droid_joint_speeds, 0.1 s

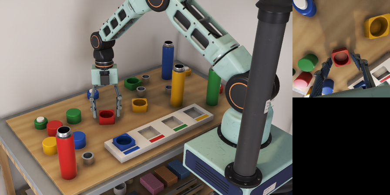R joints -9 54 1 81 5 52 37, 573 115 51, -12 7 -99, -52 -86 0, 75. Torso joints 389. Base. Camera -491 762 864, 67 -53 -52, -61 -79 1

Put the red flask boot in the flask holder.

[0.01, 0.00, 0.00, 0.01, 0.00, -0.01, -0.01, 0.62, 0.000, 0.000, 0.000, 0.00]
